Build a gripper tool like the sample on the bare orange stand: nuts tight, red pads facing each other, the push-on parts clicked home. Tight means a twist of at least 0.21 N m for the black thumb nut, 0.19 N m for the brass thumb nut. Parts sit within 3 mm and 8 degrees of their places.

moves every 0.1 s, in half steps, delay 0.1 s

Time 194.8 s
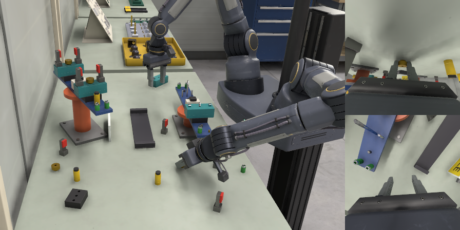C527 R489643602500600500428500431052e538525617 L514668499455571554423500436023e604585446

L502502501
hold
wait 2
L502498501500500500520
hold
hold
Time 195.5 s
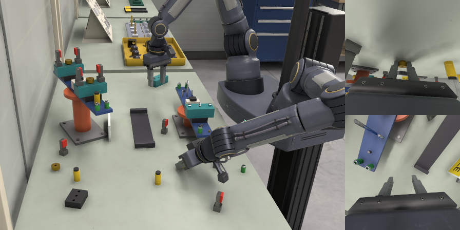C527 R489643602500600500428500431052e538525617 L514669499455571554423500436023e604586446

hold
hold
hold
L506490495498500499500
L514472483495498497500
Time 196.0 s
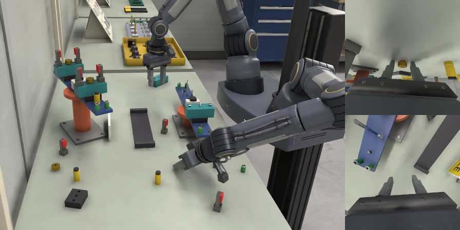C527 R489643602500600500428500431052e538525617 L514669499455571554423500436043e604586446

L517464483483494486500
L508468496469488471500
L495472507459482461500e401358587
L488476513456480459500e394386601
L491486513459480458500e396418605
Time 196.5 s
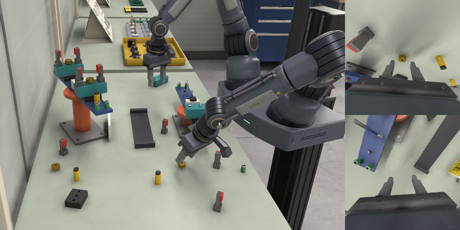C527 R489643602500600500428500431052e538524616 L516661497470590531430501428043e593561457

L494496508461480458500e403450598
L498506503467484464500
L503516500477488474500
L506518499487494484500
L504514501
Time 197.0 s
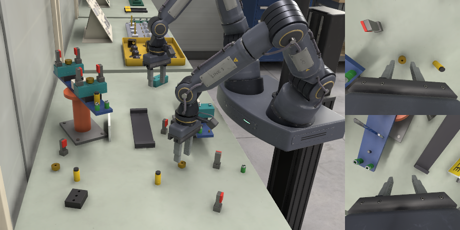C527 R489643602500600500428500431052e538525617 L514662498498600501442500419043e571549479

L502508501
L502502501500500500500
hold
hold
L503514500
L503526500
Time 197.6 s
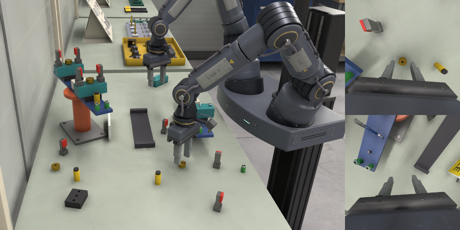C527 R489643602500600500428500431052e538525617 L515664498500600500442500419043e568551480

L504528501
L503520502
L503510502
hold
hold
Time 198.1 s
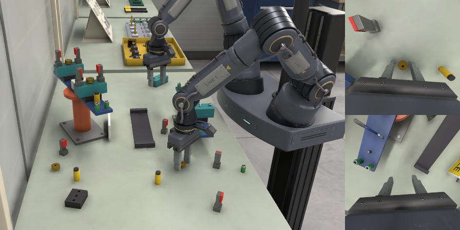C527 R489643602500600500428500431052e538525617 L515670498500600500442500419043e565554479

L503498500500500500460
L500498500500500500460
L500500500500500500460
L502500501
L503498500500500500472
hold
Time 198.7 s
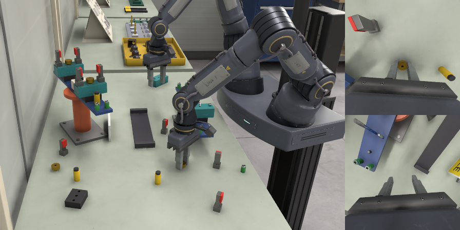C527 R489643602500600500428500431052e538525617 L515670498500600500442500419025e565554479

L502498501
hold
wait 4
L502470501500488500500
L502438504500474500500
L507412515500458500500
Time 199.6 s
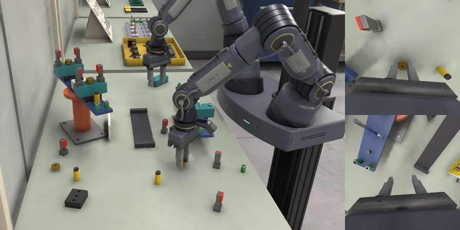C527 R489643602500600500428500431052e538525617 L515666498500600500447500415024e566552480

L510402527500446500500
L517404544500440500500
L523412561500438500500
L527426576500438500500
L529436590500438500500
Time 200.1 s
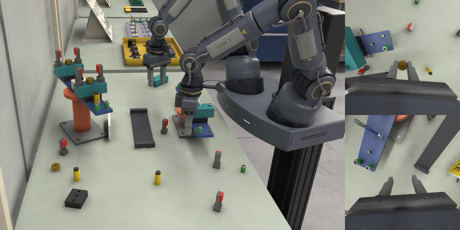C527 R489643602500600500428500431052e538525617 L519641510499600500497500400024e577536490

L533448595501442498500
L535454596501442498500
L530462585502442501500
L523474568502446501500
L519488553501460498500e499494519
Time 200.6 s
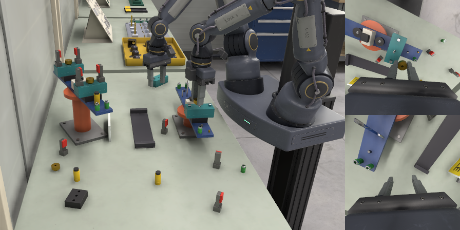C527 R489643603500600500428500431052e538525616 L526629534499600500550500413024e584527503

L517500542501474498500
L510510524
L504512508
L502510501
L501506498
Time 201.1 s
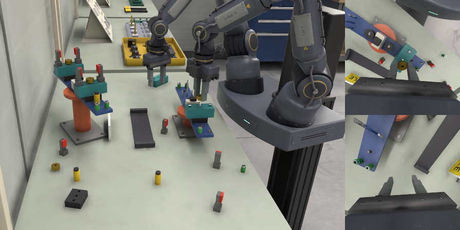C527 R489643602500600500428500431052e538525616 L529630541500600500564500423024e583526507

hold
L503500500
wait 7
L502502501
L503508502
L504510501
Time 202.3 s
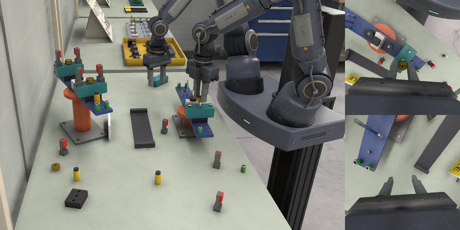C527 R489643602500600500428500431052e538525617 L529631541500600500563500423024e582526507

L503508500
hold
hold
hold
hold
L503506500
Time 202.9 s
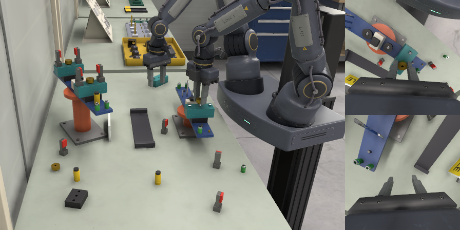C527 R489643602500600500428500431052e538525617 L529633541500600500563500423024e581527507

L503512500
L503510500
L502504501499506502500
L502500501499546502500
L502500501500590500500
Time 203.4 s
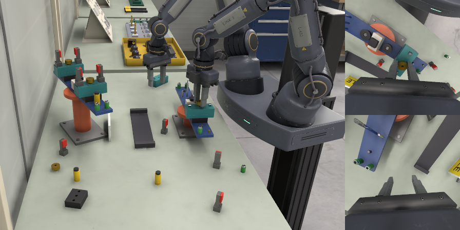C527 R489643602500600500428500431052e538525617 L529635541500600500559500419024e580527508

L502500501500610500500
L502500501500612500500
L502500501500612500500
L502500501500614500500
L502500501500614500500e484522467
